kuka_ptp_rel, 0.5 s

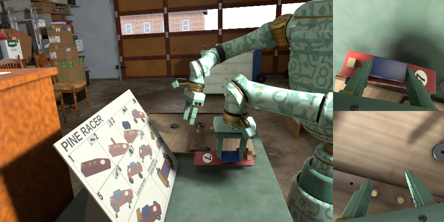R joints 65 60 -69 111 85 -93 -97, 501 -311 818, 25 -4 -97, -9 -100 2, 56. L joints 68 13 -68 80 97 -106 -21, 517 7 804, -3 -20 -98, 92 -40 5, 54. Torso joints 269. Base. Camera 939 604 1175, -34 -89 -30, -93 37 -6

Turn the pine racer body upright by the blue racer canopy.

R: PTP_REL {A1 -6.13, A2 8.91, A3 3.22, A4 -7.78, A5 -6.05, A6 16.49, A7 -9.60}
L: PTP_REL {A1 6.17, A2 -8.56, A3 -11.75, A4 -2.21, A5 -2.36, A6 -12.61, A7 12.88}
L: GRIP(44.3)
